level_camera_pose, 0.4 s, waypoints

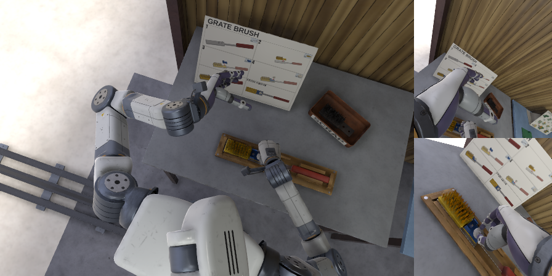R 219 1247 261, 0 100 1, -3 -1 100, 4, tips 13 33 123, 16 59 124, 6 44 65, -10 42 58, -22 41 52. L 107 849 362, 94 35 3, 14 -27 -95, 96, tips 15 12 123, 21 -106 124, 4 -106 125, -13 -107 122, -28 -104 102. Base. Camera 1300, 1 97 26, 100 -1 0
R555812315500600501497499600004t500500500i500500500m500500500r500500500l500500500 L527712341594535503514473405096t500500500i500500500m500500500r500500500l500500500 B500500500

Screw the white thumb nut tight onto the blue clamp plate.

R555813315500600500499500600025t503486502i499514502m500500507r500499505l500499505
